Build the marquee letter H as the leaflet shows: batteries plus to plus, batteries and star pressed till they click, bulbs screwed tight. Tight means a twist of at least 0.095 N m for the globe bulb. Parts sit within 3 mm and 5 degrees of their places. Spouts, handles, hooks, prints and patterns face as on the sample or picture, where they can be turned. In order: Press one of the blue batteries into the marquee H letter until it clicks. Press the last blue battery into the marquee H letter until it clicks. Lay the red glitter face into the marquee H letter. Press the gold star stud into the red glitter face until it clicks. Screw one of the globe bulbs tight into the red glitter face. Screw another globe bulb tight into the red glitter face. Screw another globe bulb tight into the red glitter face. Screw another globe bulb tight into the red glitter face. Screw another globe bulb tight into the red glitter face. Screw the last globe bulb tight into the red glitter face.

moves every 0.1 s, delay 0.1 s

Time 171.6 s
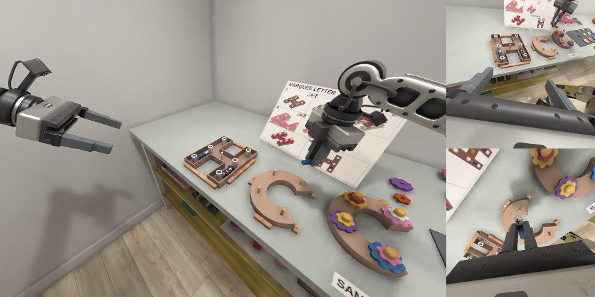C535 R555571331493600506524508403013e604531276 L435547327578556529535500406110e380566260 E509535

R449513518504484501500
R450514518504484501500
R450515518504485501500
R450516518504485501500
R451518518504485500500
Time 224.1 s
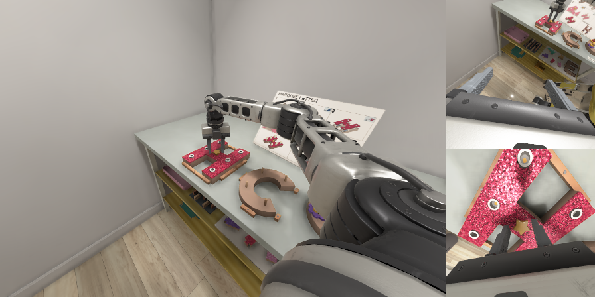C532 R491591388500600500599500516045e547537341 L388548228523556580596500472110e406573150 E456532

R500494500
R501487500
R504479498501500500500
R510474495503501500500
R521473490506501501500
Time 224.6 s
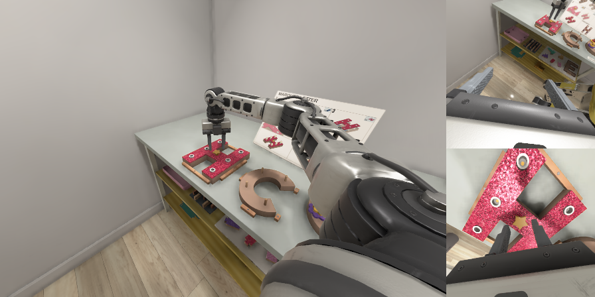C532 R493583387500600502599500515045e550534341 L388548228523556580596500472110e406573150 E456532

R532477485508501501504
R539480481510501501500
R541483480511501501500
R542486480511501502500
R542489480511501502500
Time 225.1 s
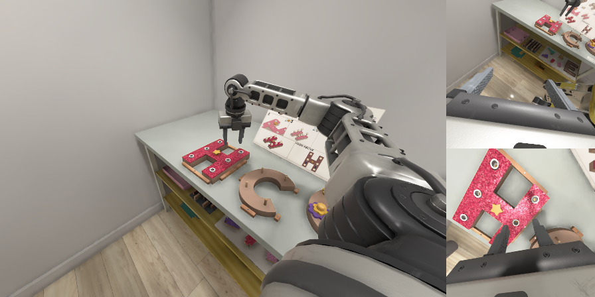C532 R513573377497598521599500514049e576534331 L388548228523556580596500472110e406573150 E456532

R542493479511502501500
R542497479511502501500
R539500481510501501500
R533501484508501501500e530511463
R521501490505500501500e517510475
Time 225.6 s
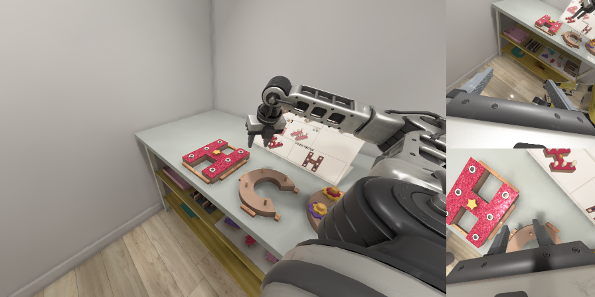C532 R532571368496592539599500511049e595537315 L388548228523556580596500472110e406573150 E456532

R510501495502500500500
R503501499501500500500
hold
R500500500
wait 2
B507500500
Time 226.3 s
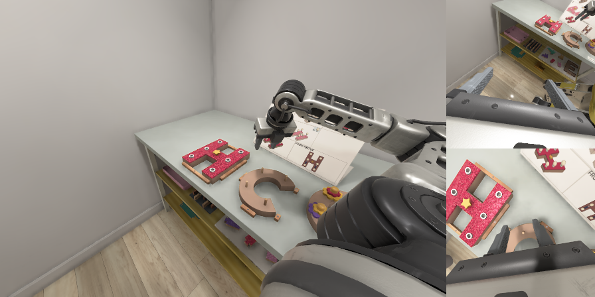C532 R536571366495591542599500511049e600539308 L388548228523556580596500472110e406573150 E456532

B519500501
B534500502
B546500503
B555500504
B560500504
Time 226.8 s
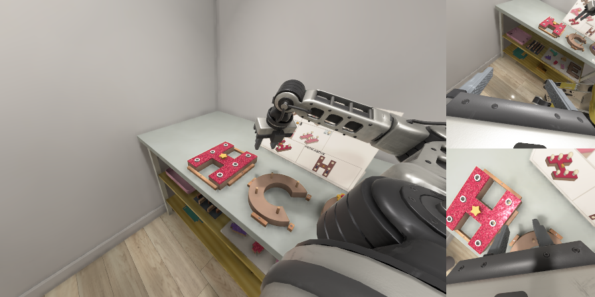C532 R536571366495590542599500511049e597539310 L388548228523556580596500472110e404573152 E456532

B562500504
B561500504
B555501504
B546501503
B535500502
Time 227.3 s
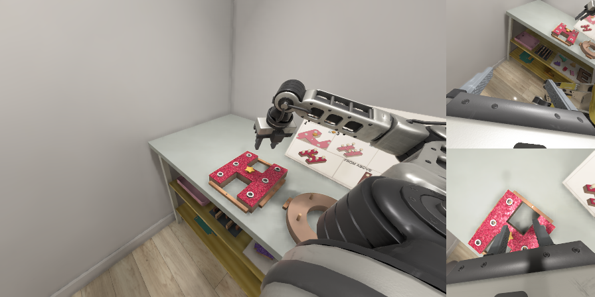C532 R537571366495591542599500511049e600539308 L388548228523556580596500472110e406573150 E456532

B522500501
hold
B500500495
B498500486
B500500476
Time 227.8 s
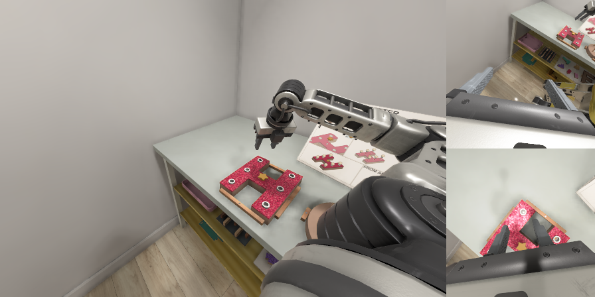C532 R536571366495591542599500511049e600539307 L388548228523556580596500472110e405573151 E456532

R501500500 B500500468
L500500501 B500500460
B500500451
B500500443
B500500437
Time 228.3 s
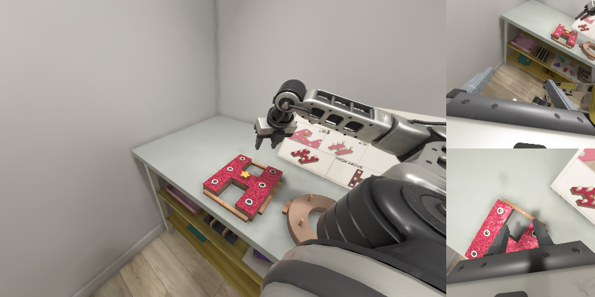C532 R537571366495591542599500511049e602540305 L388548228523556580596500472110e404573153 E456532

R501500500 B500500432
B500500427
L500500501 B499500423
B499500420
B499500418
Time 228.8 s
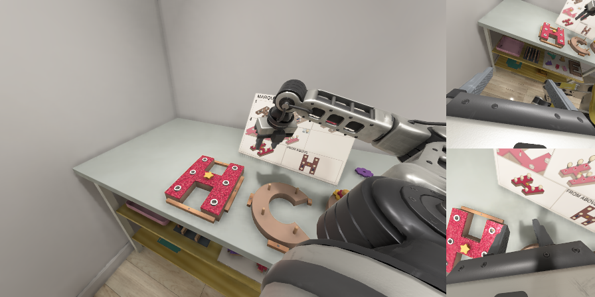C532 R537571366495591542599500511049e600540307 L388548228523556580596500472110e406573150 E456532

B499500417
B499500417
R501500499 B500500419
B500500421
R500500500 B499500425
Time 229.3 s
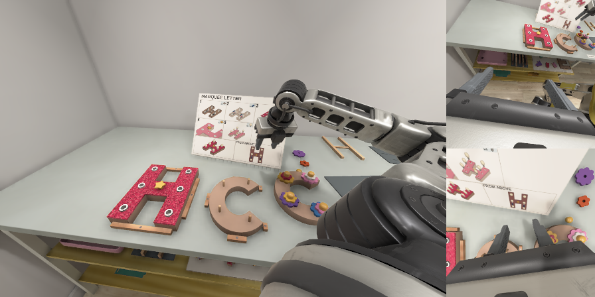C532 R537571366495591542599500511049e603540304 L388548228523556580596500472110e404573153 E456532

B499500429
B499500435
R499500500 B500500441
R499500500 L500500499 B500500448
B500500455
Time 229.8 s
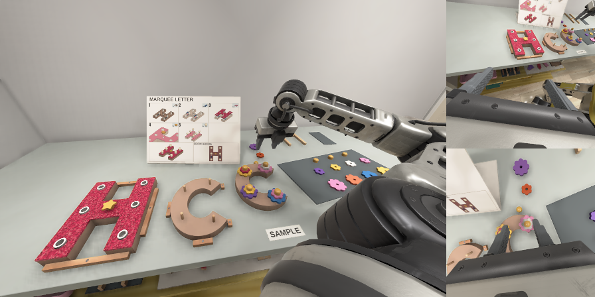C532 R537571366495591542599500511049e602540306 L388548228523556580596500472110e405573152 E456532

B499500464
R499500500 B499500473
L500500499 B500500482
B500500491
R499500501
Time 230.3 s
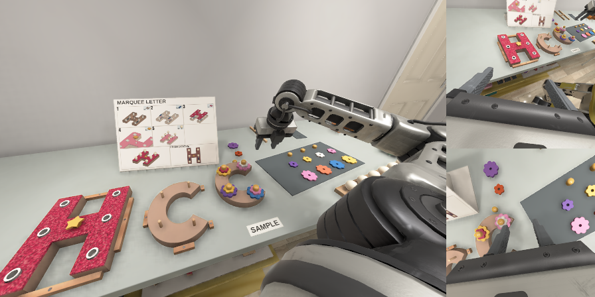C532 R537571366495591542599500511049e600539308 L388548228523556580596500472110e406573150 E456532

L500500499
R500500500
hold
hold
hold
R511500499500504499500
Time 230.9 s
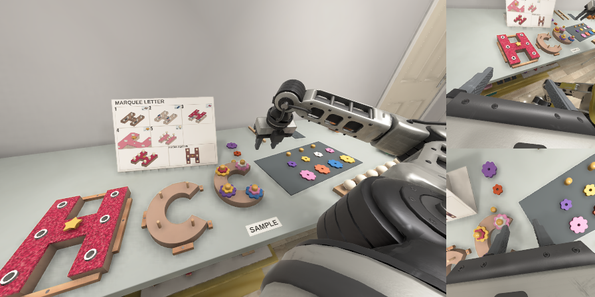C532 R537571366495591542599500511049e600539308 L388548228523556580596500472110e406573150 E456532

R524499499500508498500
R540498498500513498500
R551498497501516497500
R556499497501518496500e514506471
R557499497502519496500e510506474
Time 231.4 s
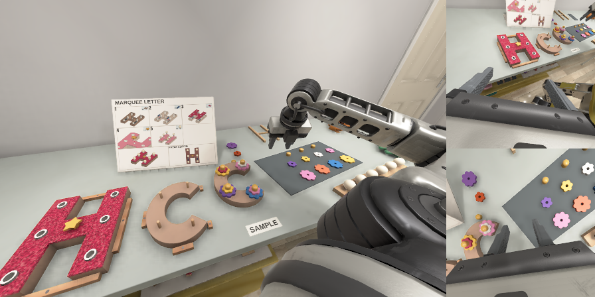C532 R555570365508590543599496490049e606541297 L388548228523556580596500472110e406573150 E456532

R556501497502519496500e510505473
R556502496503518496500e509504472
R556503497504518496500e507502474
R556505497504518496500e506502475
R556506497505518496500e504502478
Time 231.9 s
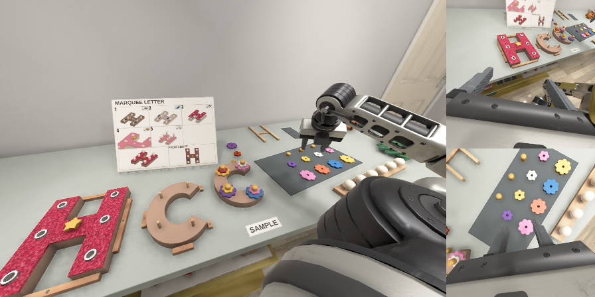C532 R585571363528587541590491457049e610543282 L388548228523556580596500472110e406573150 E456532

R556508496505518496500e504502477
R555510496506517496500e502502481
R554511496506516495500e501504484
R554512496507516495500
R553513497508516495500
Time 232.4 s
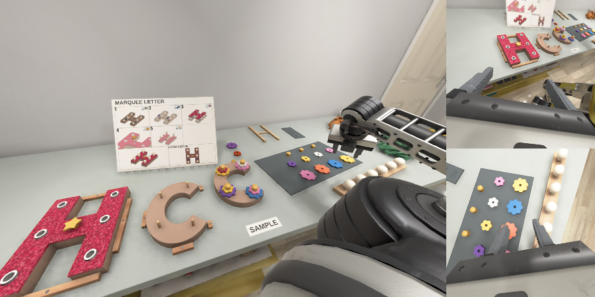C532 R615576361547580538571491430049e611545272 L388548228523556580596500472110e406573150 E456532

R552514496508516496500
R549514497508514496500e499508494
R541512497507512496500e499509496
R531510498505509497500e499507499
R522507498504506498500
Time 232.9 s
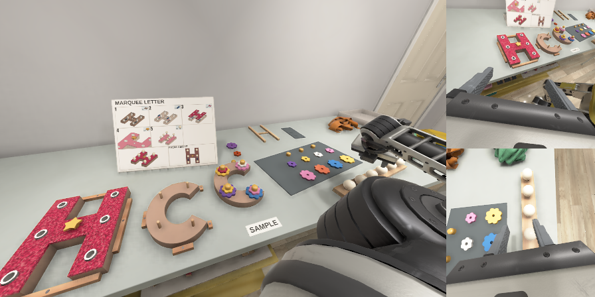C532 R640583360562571534550497414049e611548269 L388548228523556580596500472110e406573150 E456532

R516505499503504498500
R511503499502503499500
R506502500501502499500
R503501500
hold
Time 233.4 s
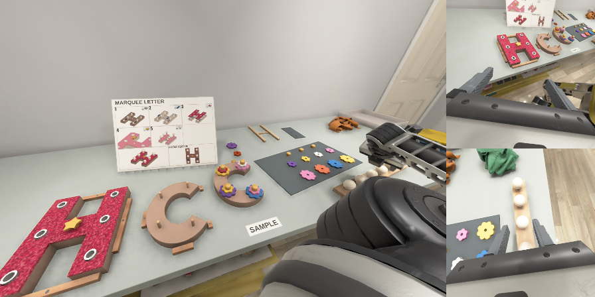C532 R647585359565568533545500411049e611549269 L388548228523556580596500472110e406573150 E456532

R501500500
hold
hold
hold
R504507502e501495502
R508514503e501493504
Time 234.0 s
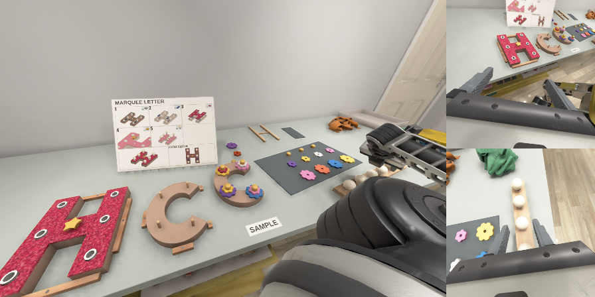C532 R647586359565568533545500411049e611549269 L388548228523556580596500472110e406573150 E456532

R510517504e500496505
R510515504e500499507
R508513504e500501506
R505509502e500502504
R502504502e499503501
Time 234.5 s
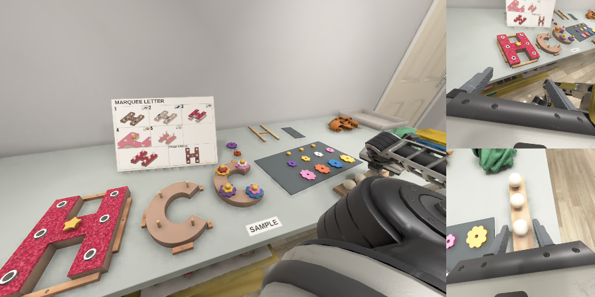C532 R652594361565568532545500411049e611547272 L388548228523556580596500472110e406573150 E456532

Re499503500
R500501500
R500501499500501500500
R500500500
hold
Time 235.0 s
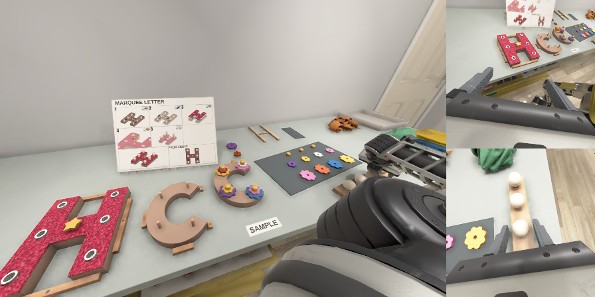C532 R652595362566568532544500410049e611549272 L388549228523556580596500472110e406574150 E456532

hold
hold
R500500500500500500480
hold
hold
hold
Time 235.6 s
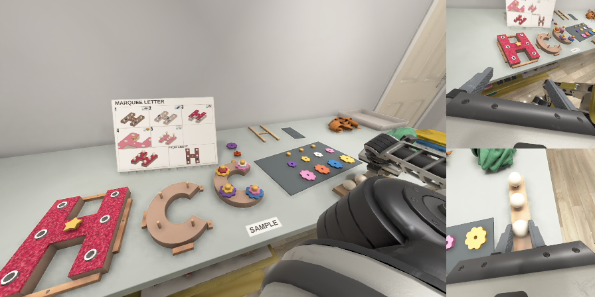C532 R652595362566568532544500410031e611549272 L388549228523556580596500472110e406574150 E456532

R500495500
R500488500
R493482500499498501500
R481479501498495501500
R468480502497492502500
R455484504495489503500
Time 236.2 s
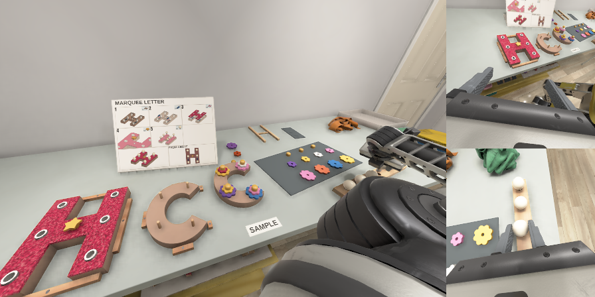C532 R647587362563570534548499412031e611545271 L388549228523556580596500472110e406574150 E456532

R448487504494487504500
R445488503494486504500e500497502
R445489500495486504500
R445490499495487504500
R445491497495487503500
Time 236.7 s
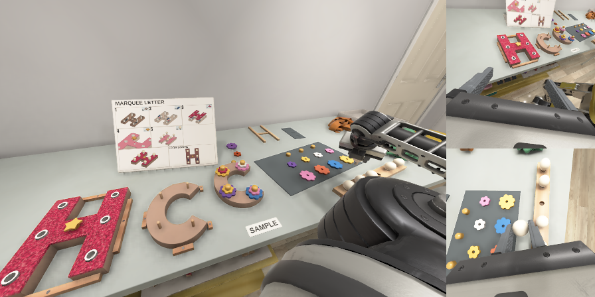C532 R622581363551576540566495425031e611543271 L388549228523556580596500472110e406574150 E456532

R445492495496487503500e499499509
R446492493497488503500e499502509
R446492492497488503500e498501513
R445492492497488503500
R445493493497488503500
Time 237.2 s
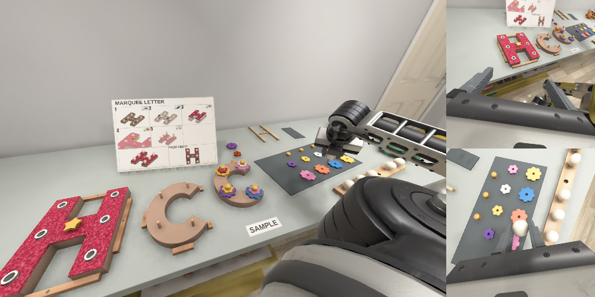C532 R590576359536582545583494445031e611542277 L388549228523556580596500472110e406574150 E456532

R444494495497488503500
R444495498498488503500e493500532
R445495500498488503500
R445494502499487503500
R444495503499487502500
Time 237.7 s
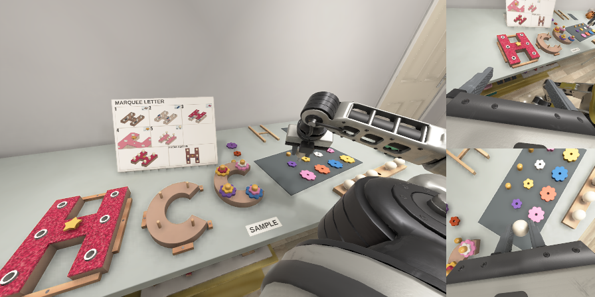C532 R563572357523585548593496463031e608540290 L388548228523556580596500472110e406573150 E456532

R444496504499487502500
R444497503499487503500
R444497500500487503500
R444497496500487502500
R445498492500487502500
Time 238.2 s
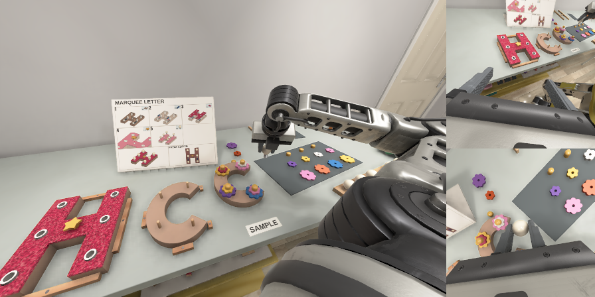C532 R533570359507586550599500486031e597537312 L388548228523556580596500472110e406573150 E456532

R446499490501487502500
R446499488501487503500
R445499486501487503500
R445500485502487502500e460494526
R445501485502486502500e459493523
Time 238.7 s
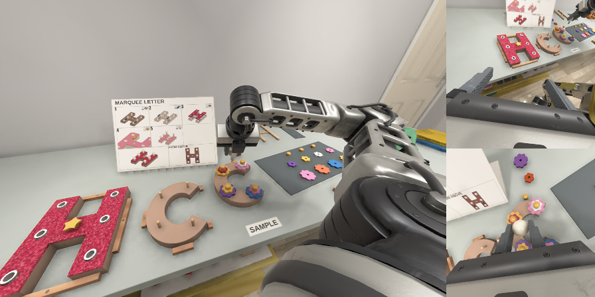C532 R504569353492586551599503510031e579535329 L388548228523556580596500472110e406573150 E456532

R446501486503486502500e458496520
R446503487503486502500e457498517
R445503487503486503500e455498513
R445503487504486503500e458500511
R445503488504486503500e458502508
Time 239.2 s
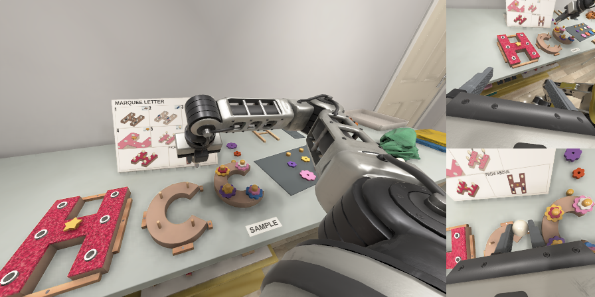C532 R471570344474582551593506537031e551532341 L388548228523556580596500472110e406573150 E456532

R445504489504486502500e457501505
R445505490505486502500e457503502
R445505491505487503500e458503499
R445505492505487503500e460504497
R445505493506487503500e462503495
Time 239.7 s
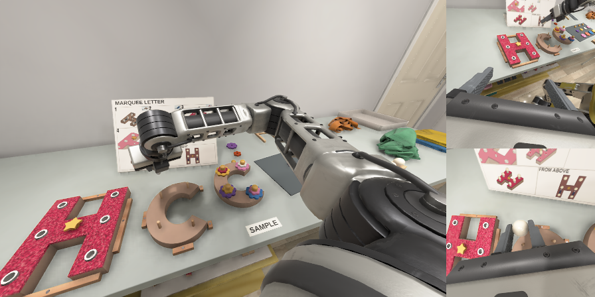C532 R442573339459576549580505559031e528534341 L388548228523556580596500472110e406573150 E456532

R446505493506487503500
R452505494506489503500
R460504496505491502500
R470503497503493501500
R479501499502495501500
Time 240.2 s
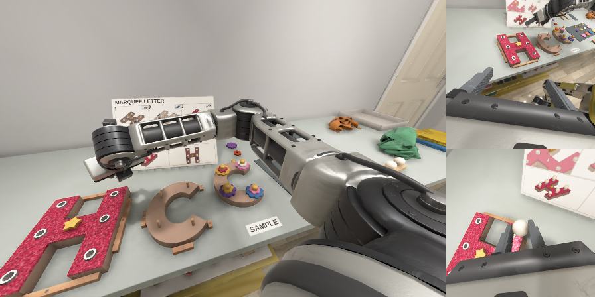C532 R416575335446570547567501575031e512536337 L388548228523556580596500472110e406573150 E456532

R486501499502497501500
R491501499501498501500
R495501500
R498500500500499501500
R499500500
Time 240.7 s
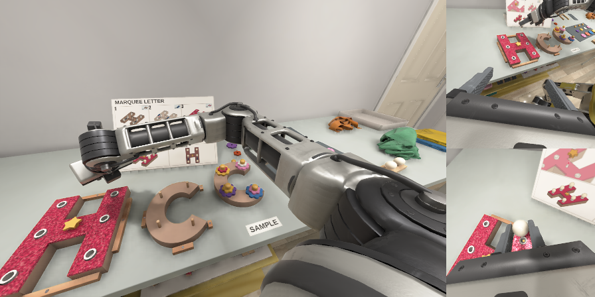C532 R411576335444569546563500577031e509536336 L388548228523556580596500472110e406573150 E456532

hold
hold
R500500500
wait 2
R501505498
R502510495
R504515493
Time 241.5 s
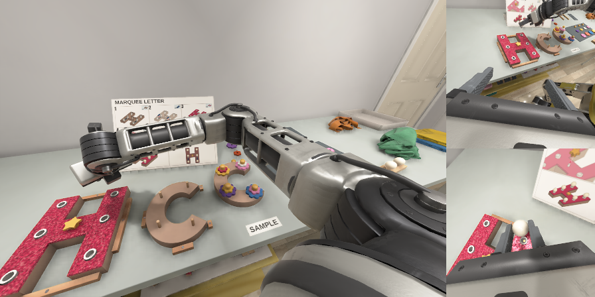C532 R411577334443568546563501578031e509537336 L388548228523556580596500472110e406573150 E456532

R504517492
R504516494
R502511496
R501505498
R501502499
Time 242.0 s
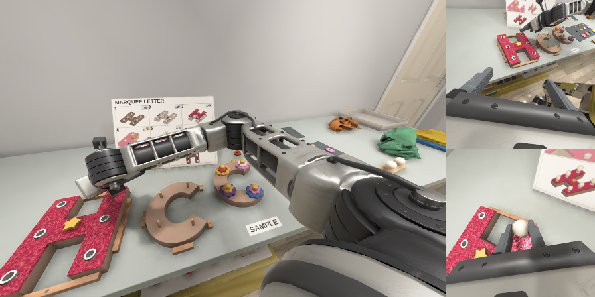C532 R412584331443568546563501578031e509541336 L388548228523556580596500472110e406573150 E456532

R500502500
R500504500
R500506500
R500506500
R500504500
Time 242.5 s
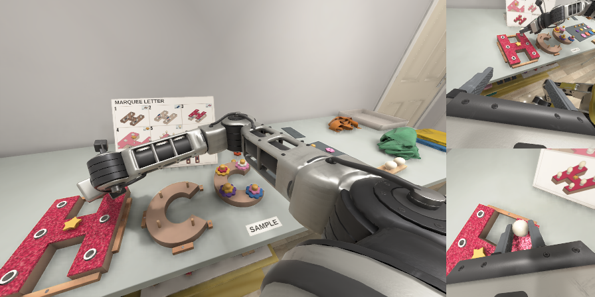C532 R412587331443568546563501578031e509543336 L388548228523556580596500472110e406573150 E456532

R500502500
hold
hold
R500501500500500500513
hold
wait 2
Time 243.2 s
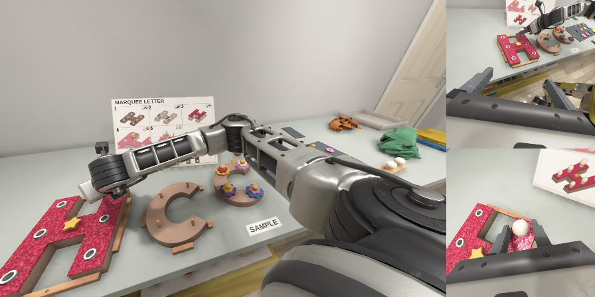C532 R412587331443568546563501578044e509543336 L388548228523556580596500472110e406573150 E456532

R500500500499499498500
R500500500498498496500e499493500
R500499500496496492500
R501500499493493489500
R501500499491491487500
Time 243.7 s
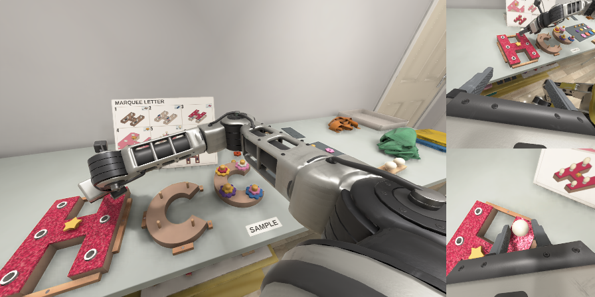C532 R412588331447575540559499581044e508540336 L388549228523556580596500472110e406574150 E456532

R501500499491491486500
R500499498492492486500
R501500499492492485500
R501500499492491485500
R501500499493491485500
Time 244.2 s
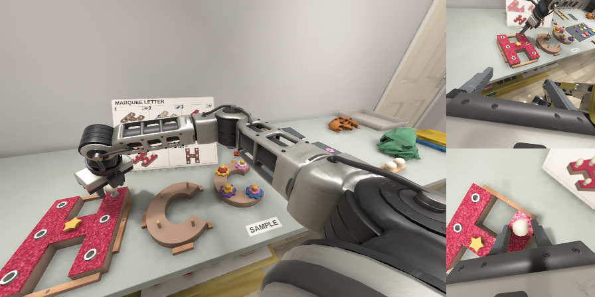C532 R413588331464591520545499589044e503537333 L388549228523556580596500472110e406574150 E456532

R501501499494491485500
R501501500494492485500
R501500500494492485500
R501500500495492486500
R501500499496493488500
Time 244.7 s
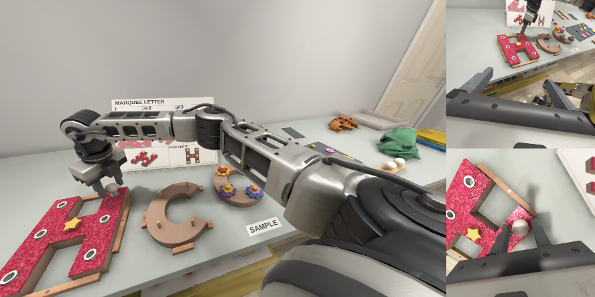C532 R413588330489599504530499595044e490535325 L388548228523556580596500472110e406574150 E456532

R501500500497496492500
R500500500498498495500
hold
R500500500500499499500
hold
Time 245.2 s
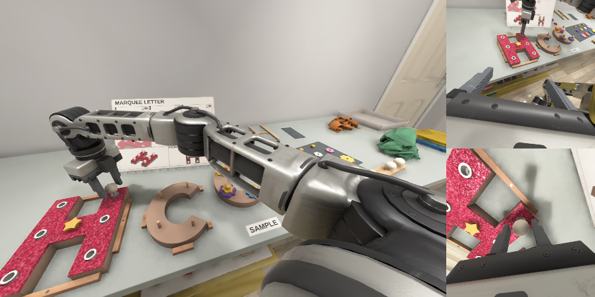C532 R414588330500600500524500597044e485535321 L388548228523556580596500472110e406573150 E456532

hold
R500500500501500500485
hold
hold
hold
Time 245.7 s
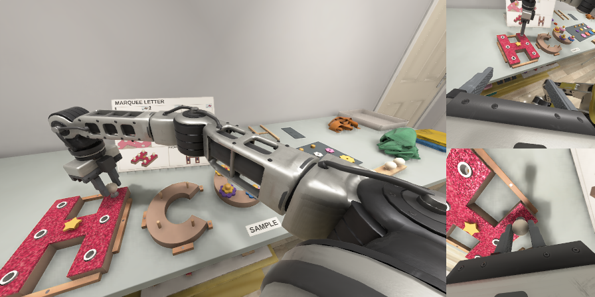C532 R414588330500600500524500597031e485535321 L388548228523556580596500472110e406574150 E456532

R500500500500504500500
R500500500500522500500
R500500500500541500500
R500500500500550500500
R500500500500552500500
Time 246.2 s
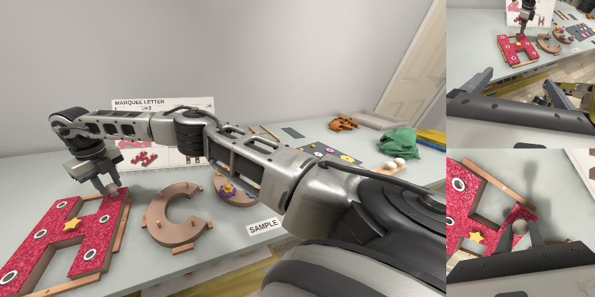C532 R414588330500600500560500580031e485535321 L388548228523556580596500472110e406574150 E456532

R500500501501552500500
R500500501501552500500
R500500500500553500500
R500500500500553500500
R500500500500552500500
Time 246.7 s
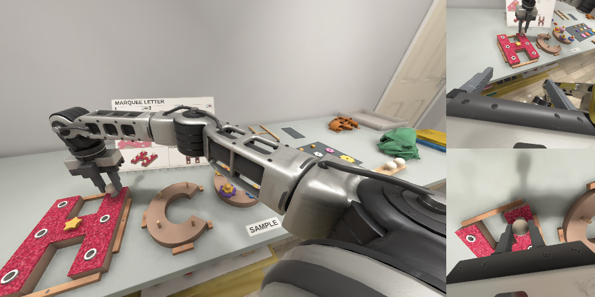C532 R414588330500600500600500497031e485535321 L388548228523556580596500472110e406574150 E456532

R500500500500552500500
R501500500500553500500
R501500500500549499500
R501500500500531499500
hold
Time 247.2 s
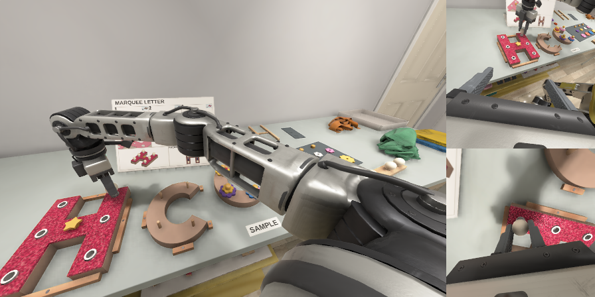C532 R413588330500600499559499419031e485535320 L388549228523556580596500472110e406574150 E456532

R501500501500502500500
hold
hold
R501500500500499500510
hold
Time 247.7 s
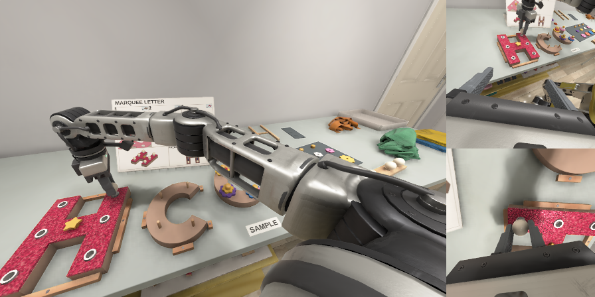C532 R413588330500600499555499417031e485535321 L388549228523556580596500472110e406574150 E456532

hold
hold
R500500500500496500500
R500500500500477500500
R500500500500456500500
